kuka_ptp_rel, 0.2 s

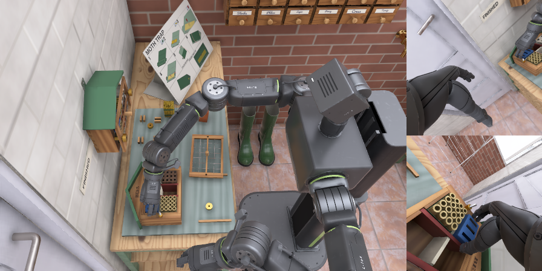R joints 91 6 -99 59 112 -47 -50, 612 99 899, 25 0 -97, 0 100 0, 60, tips 12 2 105, 20 75 105, 5 74 105, -8 35 47, -18 35 43. L joints 162 75 -129 113 96 -81 34, 447 353 1138, 0 0 -100, -100 0 0, 81, tips 13 11 103, 20 -89 104, 6 -90 105, -8 -34 56, -18 -33 50. Torso joints 647. Base. Camera 457 539 1953, -3 -56 -83, -100 4 1

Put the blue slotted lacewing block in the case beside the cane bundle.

R: PTP_REL {A1 3.29, A2 5.92, A3 -1.23, A4 7.79, A5 -1.97, A6 1.16, A7 7.54}
R: GRIP(54.9)
R: SET_thumb({thumb_x 0.2, thumb_y 4.1, thumb_z 0.0})
R: SET_index({index_x -0.1, index_y -3.7, index_z 0.0})
R: SET_middle({middle_x 0.0, middle_y -2.7, middle_z 0.0})
R: SET_ring({ring_x 0.1, ring_y -0.6, ring_z 7.5})
R: SET_little({little_x -0.5, little_y -1.2, little_z 6.4})
L: PTP_REL {A1 0.05, A2 -0.05, A3 0.03, A4 0.09, A5 0.02, A6 -0.05, A7 0.11}
